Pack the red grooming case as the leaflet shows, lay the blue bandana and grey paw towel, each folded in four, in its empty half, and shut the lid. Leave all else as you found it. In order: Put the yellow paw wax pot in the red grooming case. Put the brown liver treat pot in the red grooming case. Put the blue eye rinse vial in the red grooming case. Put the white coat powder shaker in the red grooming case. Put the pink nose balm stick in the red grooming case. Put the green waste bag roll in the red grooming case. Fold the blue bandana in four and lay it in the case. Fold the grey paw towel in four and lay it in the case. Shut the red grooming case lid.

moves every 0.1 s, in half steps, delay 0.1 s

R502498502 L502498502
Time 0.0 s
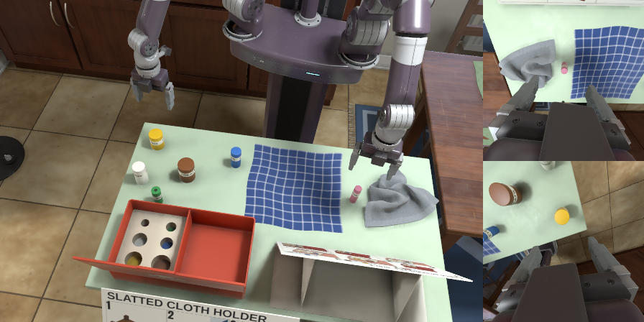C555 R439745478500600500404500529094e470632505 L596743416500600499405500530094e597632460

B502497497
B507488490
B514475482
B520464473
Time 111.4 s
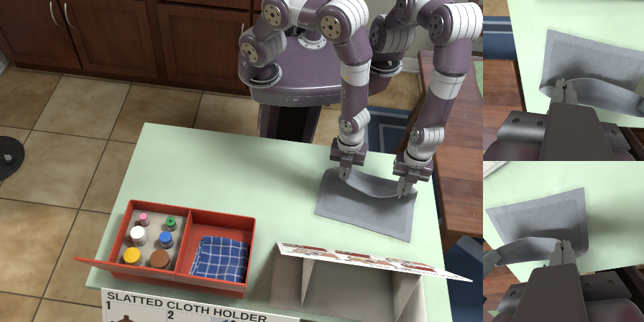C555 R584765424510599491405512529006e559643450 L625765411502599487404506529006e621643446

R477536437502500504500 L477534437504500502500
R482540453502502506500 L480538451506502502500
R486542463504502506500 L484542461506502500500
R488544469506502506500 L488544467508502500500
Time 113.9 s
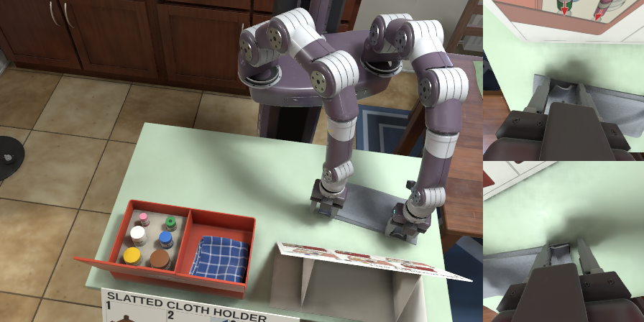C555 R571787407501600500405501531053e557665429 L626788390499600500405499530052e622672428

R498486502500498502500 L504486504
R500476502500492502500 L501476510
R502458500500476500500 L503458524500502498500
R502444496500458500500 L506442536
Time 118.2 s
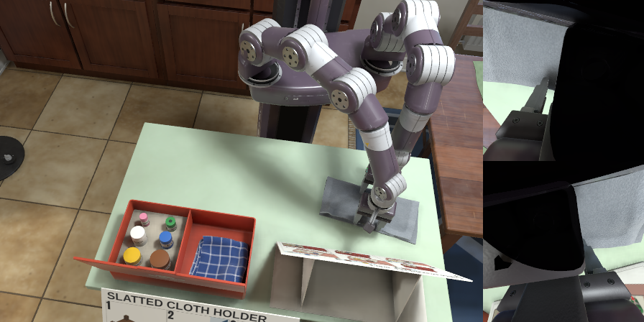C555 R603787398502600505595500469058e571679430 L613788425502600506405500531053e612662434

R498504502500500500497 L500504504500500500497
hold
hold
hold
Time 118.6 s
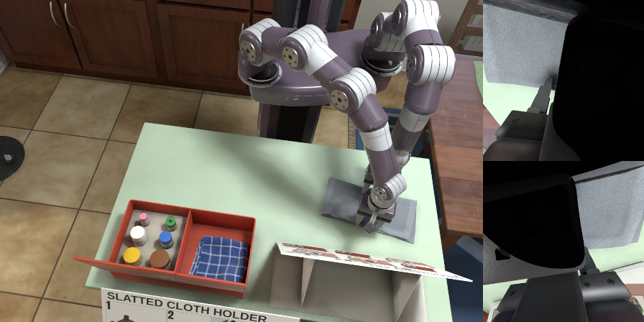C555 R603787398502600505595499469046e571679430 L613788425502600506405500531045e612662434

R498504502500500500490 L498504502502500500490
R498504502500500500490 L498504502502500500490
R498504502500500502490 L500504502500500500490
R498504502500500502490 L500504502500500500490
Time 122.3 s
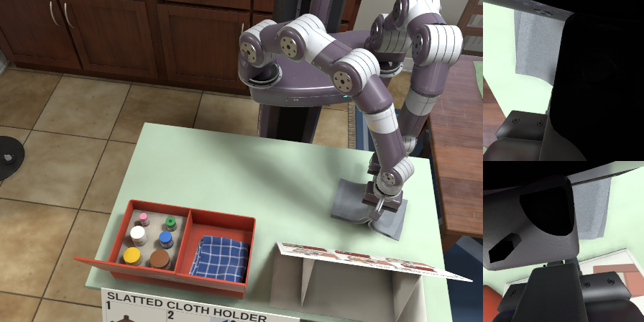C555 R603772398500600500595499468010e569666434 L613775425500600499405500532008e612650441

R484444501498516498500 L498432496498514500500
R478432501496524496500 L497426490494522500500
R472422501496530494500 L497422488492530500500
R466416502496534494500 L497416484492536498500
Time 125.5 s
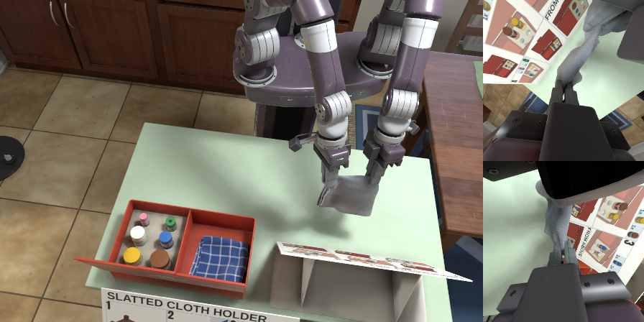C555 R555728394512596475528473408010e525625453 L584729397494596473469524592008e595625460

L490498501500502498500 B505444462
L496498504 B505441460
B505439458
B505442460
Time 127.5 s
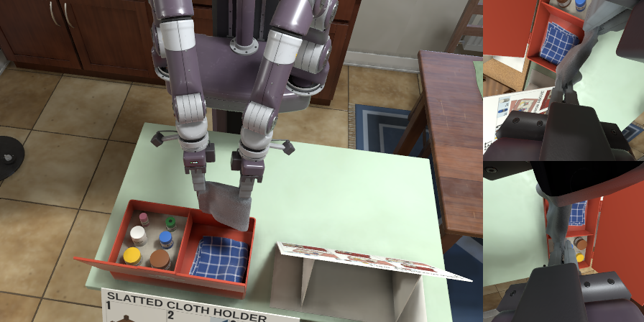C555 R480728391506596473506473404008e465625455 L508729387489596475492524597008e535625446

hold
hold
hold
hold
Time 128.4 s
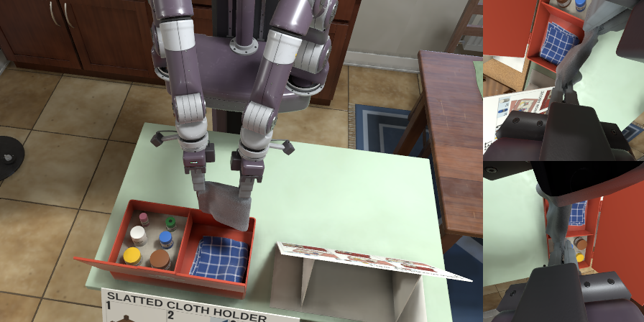C555 R480728391506596473506473404008e465625455 L508729387489596475492524597008e535625446

R490498453490502499500 L490498451490502503500
R486500425486502499500 L486500427486502503500
R483502409482502499500 L482502411482502505500
R483508405480502499500 L483508403480502505500
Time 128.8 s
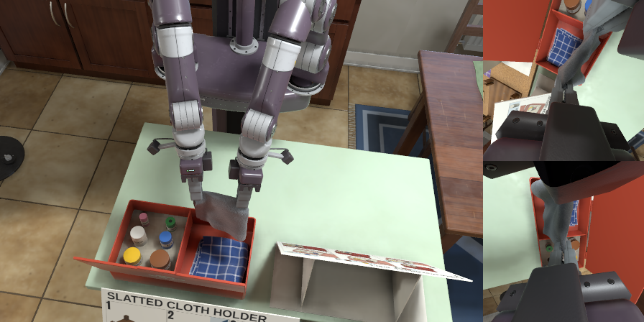C555 R478728379506594466504466406008e465629448 L506729375486594469492530595008e534629438

R483514409480502501500 L485514405480502505500
R486524421484500501500 L486524421482500503500
R487534433486500501500 L489534435486500503500
R489544443488502501500 L491544443488500501500
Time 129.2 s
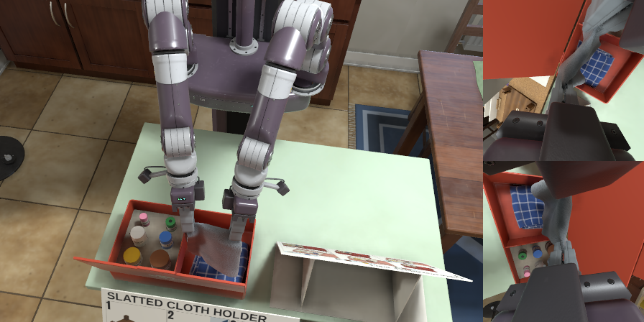C555 R474733360506589456504455411008e464638437 L502734355483589458491541591008e531639428

R492550452488502499500 L494550452490500501500
R494554468 L496554466492500502500
R497552486 L499552484
R499546512500500500500 L501546510500500500500
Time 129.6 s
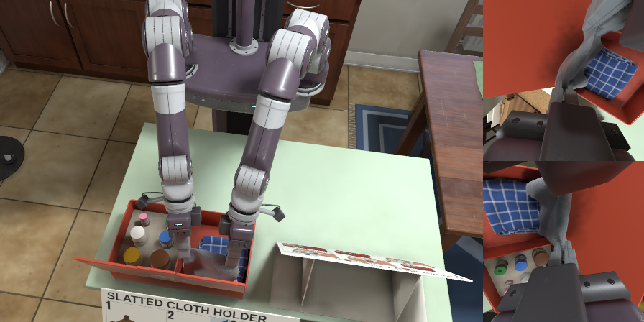C555 R473745350506587451504451413008e464648429 L501746346482587454491545589008e529649420

R504540534504500500500 L506538534504500498500
R506538544508504498500 L508538546506504494500
R506540546510506499500 L508540546508506492500
R508546546514508497500 L508546546512510493500
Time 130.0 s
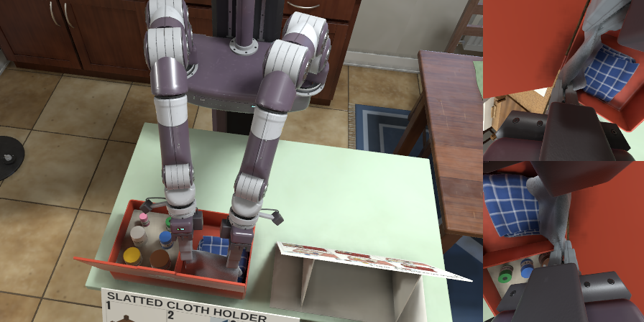C555 R473755357505589455502455411008e465651428 L502755353484589458494542591008e528651419

R508548546518512497500 L508550546514512491500
R508550546520512497500 L508550544517514489500
R508550548524514497500 L508550546519514487500
R506550548526514497500 L506550548523514487500
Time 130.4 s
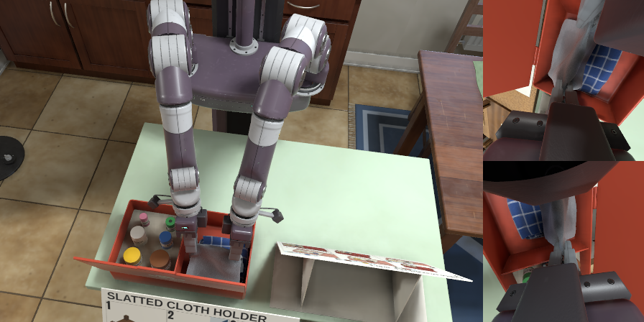C555 R475766367504594467493468406008e467656425 L503767362487594470505531595008e526656417

R506550546528512499500 L506550546525514487500
R508546544526508501500 L506546544525510487500
R508542542524506503500 L506542542523506489500
R504532534518504503500 L506532536516504493500
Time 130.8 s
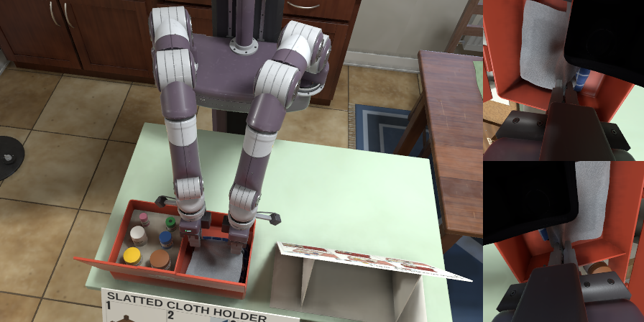C555 R477777376502599486485487402008e470663422 L505778372495599487515513598008e523664415

R503522526514502501500 L505522526512502495500
R503512516508500500500 L503512516508500496500
hold
hold
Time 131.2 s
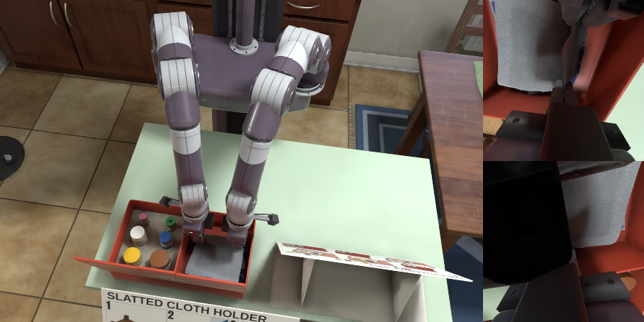C555 R477781380501600494484495401008e470666421 L505782376498600495516506599008e522666414

hold
R500500508 L502500508
R501500514502500500509 L503500514502498500510
R501498516 L503498516502498500509
R501494514500498500510 L501492514500500500508
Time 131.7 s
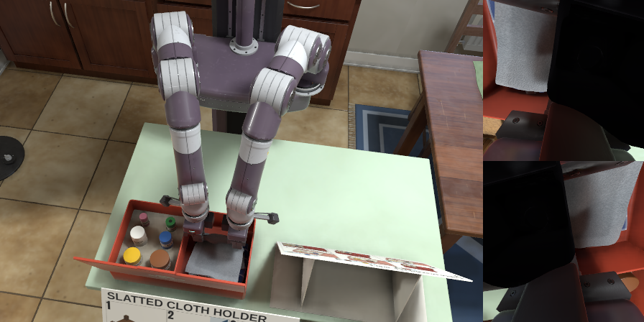C555 R477781382501600495484495401017e471665421 L506782378498600495515505599018e522665415

R503482514504498502500 L501482516504500498500
R503470516510500503500 L503470516508500496500
R503448510 L501448510508500498500
R502426506504500500500 L500426506
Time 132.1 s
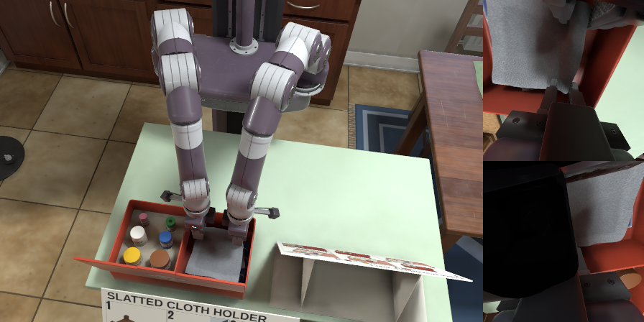C555 R478776385500600499485499401026e471659424 L506777381500600499516501599026e523660417

R502412506 L502414506
R500406504 L502406506
R500398498 L509400510
R498390492498500500492 L523402517500498498513
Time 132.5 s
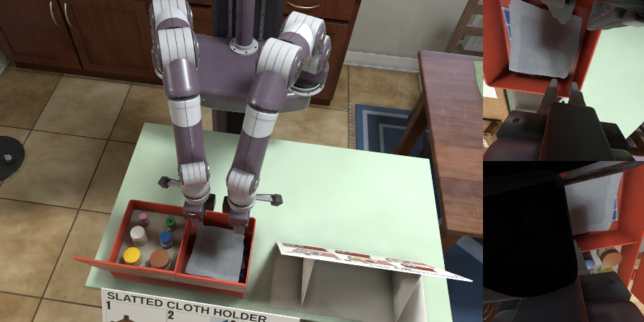C555 R478757386500600500485500401026e469645431 L507758382499600499515501599026e526645424

R497388478488500497500 L548430536498486500500
R494388466478500495488 L571462556494472502512
R492390458474500493500 L583488566494464504500
R488394451472500495491 L589502569494462502511
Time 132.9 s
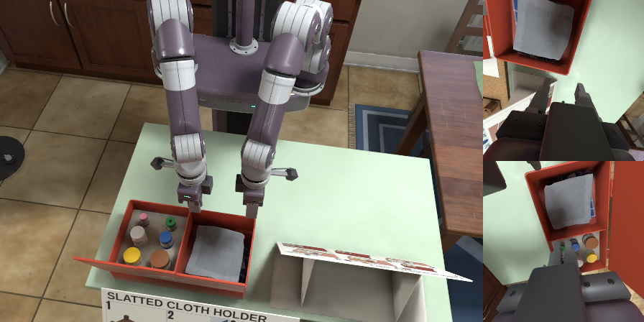C555 R477733380503599488485489402009e466632442 L519745391498600496501504600049e536632435

R485402439472502495500 L591506569494462502500
R482410425470502494500 L587506566494462502505
R476426413470502498500 L571506556496466500500
R473440403470502500500 L554504543498472500500
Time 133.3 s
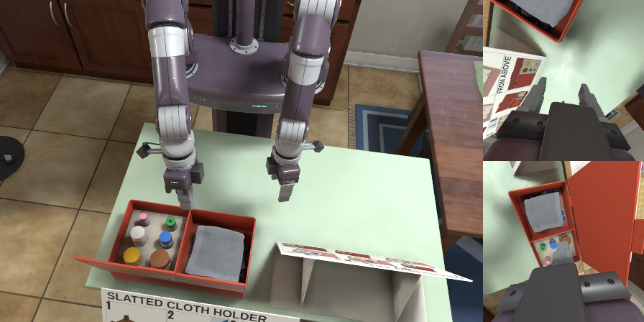C555 R474714368506595470483471406000e463628446 L536747403497600491476508597065e543628441

R469460394470502502500 L529502523498484500500
R470474388472502503500 L510500508
R468482386472500503500
R467484392472500505500
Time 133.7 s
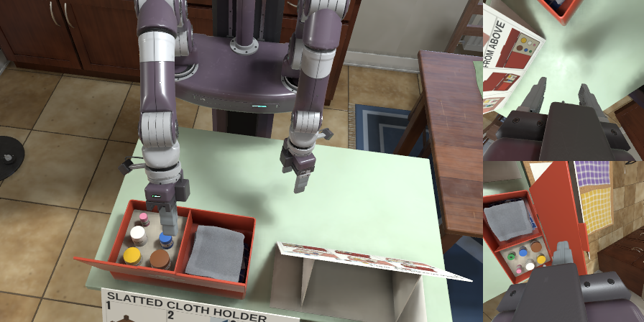C555 R467704341504586448482450415000e460635435 L543747409498599489464510593065e547627444

R472486412478502505500
R481490435482502503500
R490494465488500501500
R497498490
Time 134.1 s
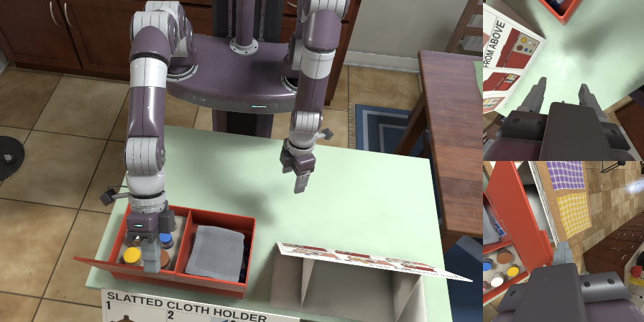C555 R461701324502577437484438423000e459643428 L543747409498599489464509593065e547627444

hold
hold
hold
hold
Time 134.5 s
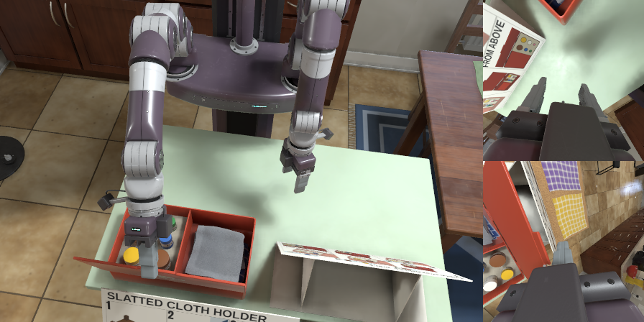C555 R461701323502577436484437424000e459643428 L543747409498599489464509593065e547627444

hold
R502498502
hold
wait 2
R500510498
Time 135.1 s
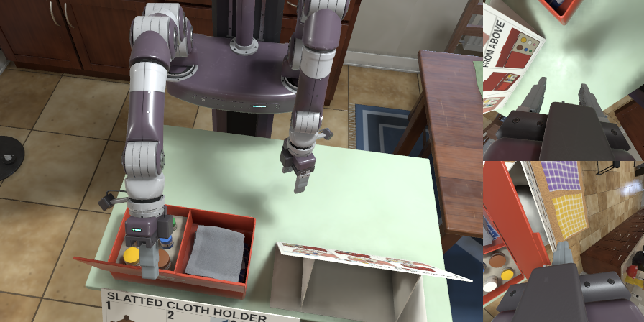C555 R461701323502577436484437424000e459643428 L543747409498599489464509593065e547627444

R502522492
R505534486500498502500 L498500500
R507544482
R507544482
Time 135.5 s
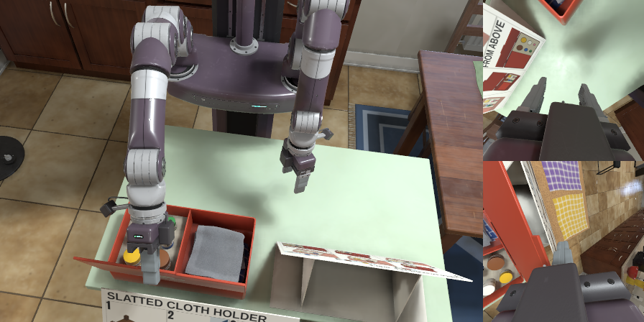C555 R462707320502577436485437424000e460649424 L543748409499599489464509593065e547627444

R506536490500498500500
R507522516502498500500
R508510548506500500500
R510500581512500499500
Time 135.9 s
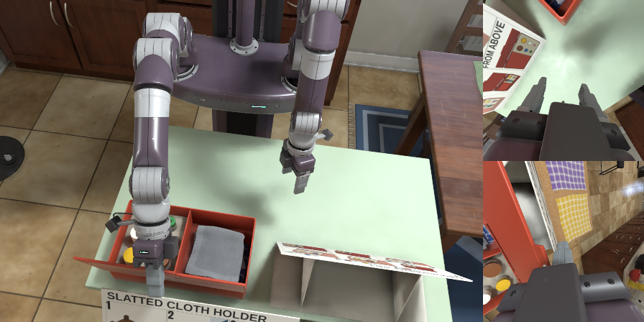C555 R464715320502578437486438423000e460649425 L543748409499599489464509593065e547627444

R511504601518500499500
R511506605520500499500 L500498502
R511512605522498499500
R513518607522498499500
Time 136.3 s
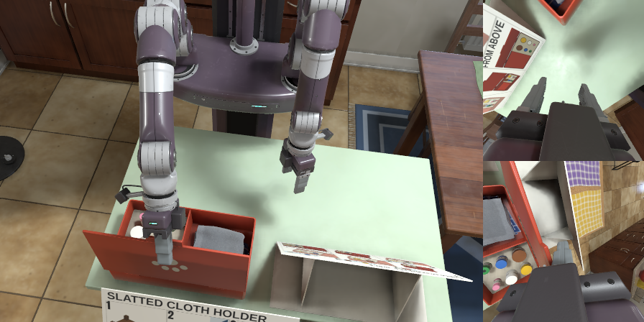C555 R466716341503585447486448416000e461636436 L543747409498599489464509593065e547627444

R513524605522500499500
R511528605522500499500
R507532604522500501500
R507540600524500501500
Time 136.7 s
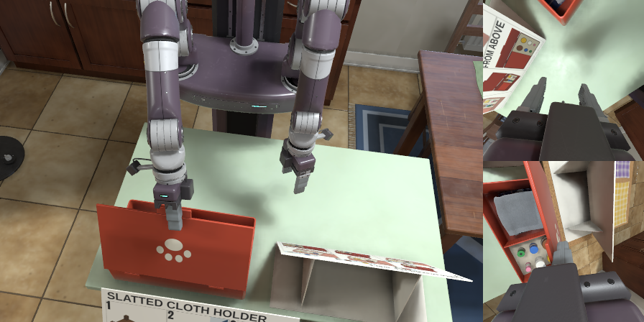C555 R469721364504592460486461409000e462630445 L543747409498599489464509593065e547627444

R507550594524500499500
R508562583522500501500
R508572573520500501500
R507574560518500501500
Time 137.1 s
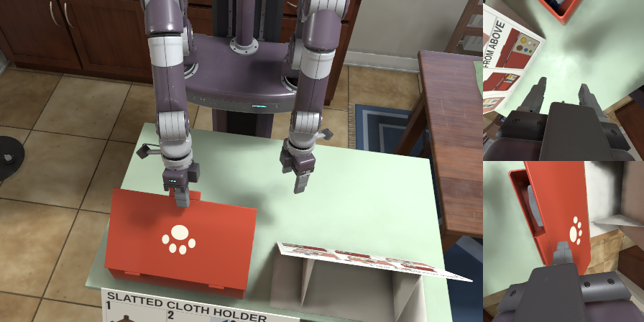C555 R471734383503597475486476404000e463631446 L543747409498599489464509593065e547627444

R505570550514500501500
R504560540512500501500
R502554530510500501500
R501552524510498503500
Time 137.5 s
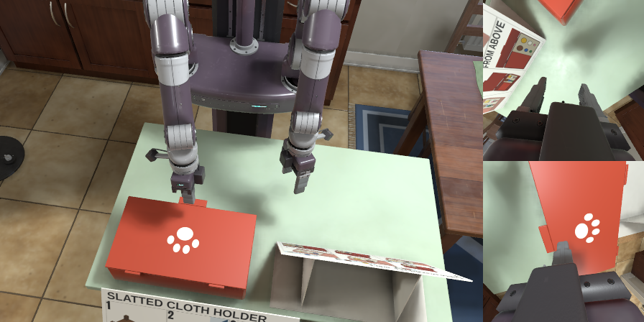C555 R472749392502599486486486402000e465637440 L543747409498599489464509593065e547627444

R501552520508498502500
R501544516506500500500
R501536514506500500500
R501526510506500500500
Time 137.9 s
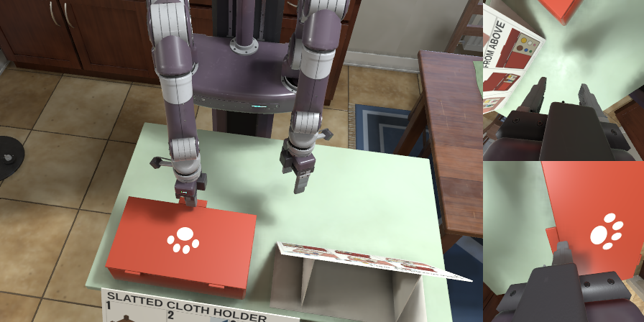C555 R473760396501600492487492401000e467644435 L543747409498599489464509593065e547627444

R502516508504500500500
R500512504
R500512504
R500512504
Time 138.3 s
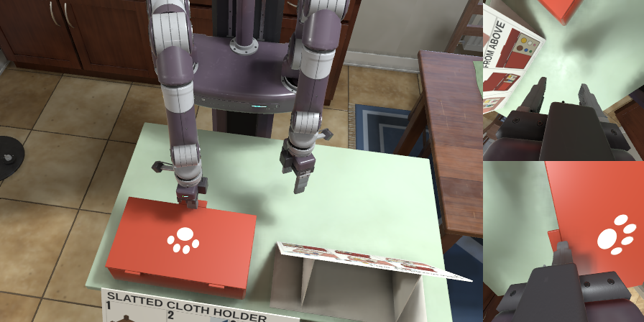C555 R473764397501600494487495401000e467646433 L543747409498599489464509593065e547627444

R500514504
hold
hold
hold
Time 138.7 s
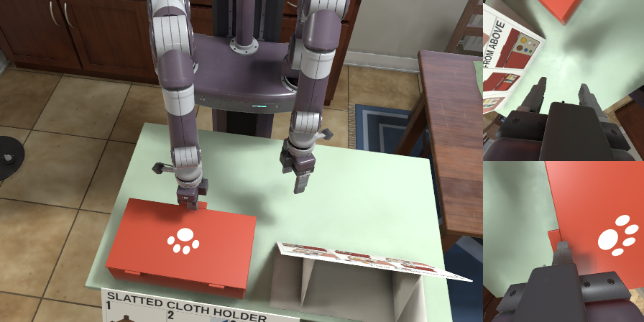C555 R473765397501600494487495401000e467647433 L543748409498599489464509593065e547627444

R500486504500500500510
R500466506500500500527
R501438512
R503418522500500500531
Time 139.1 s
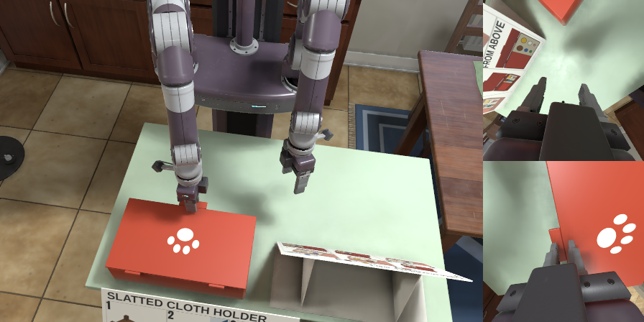C555 R473760398501600494487495401027e467641437 L543748409498599489464509593065e547627444

R504408538
R505406550502500500519
R506418546
R504438536
